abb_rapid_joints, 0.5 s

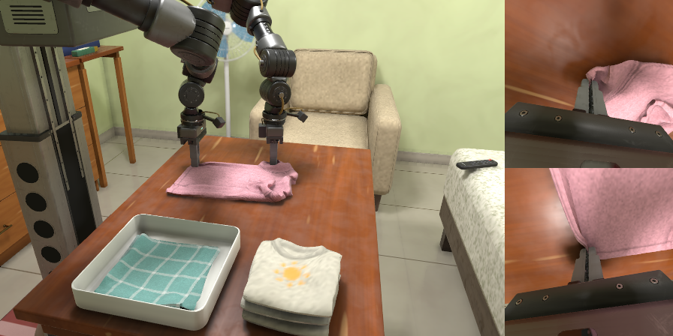R joints 64 -21 -121 81 -68 -20 15, 291 77 14, 0 -6 -100, -1 -100 6, 3. L joints 73 9 -120 69 -52 -4 -20, 521 116 15, 0 -4 -100, 12 -99 4, 4. Torso joints 834. Camera 603 -952 510, -12 89 -44, 99 13 0
T_ROB_R: MoveAbsJ [63.6,-20.5,-121.3,80.5,-68.5,-19.9,15.2], vmax, fine, tool0;
T_ROB_R: g_MoveTo 2.6;
T_ROB_L: MoveAbsJ [72.7,8.7,-119.8,69.2,-51.9,-4.2,-19.8], vmax, fine, tool0;
T_ROB_L: g_MoveTo 3.6;
Set_torso [833.9];

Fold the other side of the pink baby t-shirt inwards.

T_ROB_R: MoveAbsJ [64.7,-17.5,-120.0,86.3,-66.9,-22.6,16.6], vmax, fine, tool0;
T_ROB_R: g_MoveTo 0.0;
T_ROB_L: MoveAbsJ [74.2,8.4,-119.3,71.0,-54.2,-4.5,-18.1], vmax, fine, tool0;
T_ROB_L: g_MoveTo 6.0;
